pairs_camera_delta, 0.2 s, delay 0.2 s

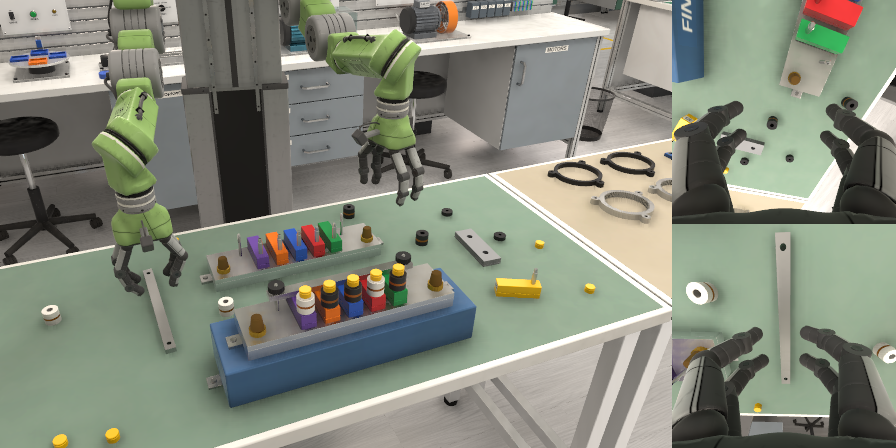R -322 96 1015, 0 85 53, -91 22 -35, 41, tips 18 -31 147, 18 26 146, -18 26 147, -18 -27 147. L 104 -76 1141, 0 85 52, -59 -42 69, 93, tips 18 55 147, 18 -54 147, -18 -54 147, -18 54 147. Base. Camera 680, 0 -85 -52

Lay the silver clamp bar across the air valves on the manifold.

R: position x=+0 y=+5 z=+4 rotation rx=-0.5 ry=+0.0 rz=+0.0 grip=-12 thumb thumb_x=+0 thumb_y=+9 thumb_z=-2 index index_x=+0 index_y=-8 index_z=-2 middle middle_x=+0 middle_y=-8 middle_z=-2 ring ring_x=+0 ring_y=+10 ring_z=-2 | L: position x=+16 y=-12 z=-5 rotation rx=-0.1 ry=-1.9 rz=-1.1 grip=+1 thumb thumb_x=+0 thumb_y=+0 thumb_z=+0 index index_x=+0 index_y=+0 index_z=+0 middle middle_x=+0 middle_y=+0 middle_z=+0 ring ring_x=+0 ring_y=+0 ring_z=+0 | base forward=+0 left=+0 turn_left=+0.0
